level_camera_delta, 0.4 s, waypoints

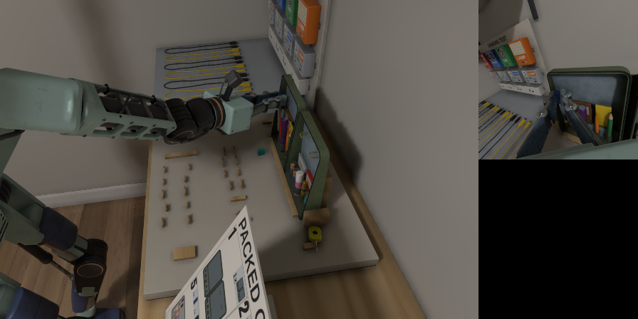R 71 458 700, 73 26 63, 65 -1 -76, 10. Base. Camera 618, -2 68 73, 100 4 0

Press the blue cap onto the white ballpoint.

R500502500502500500497 B500500500
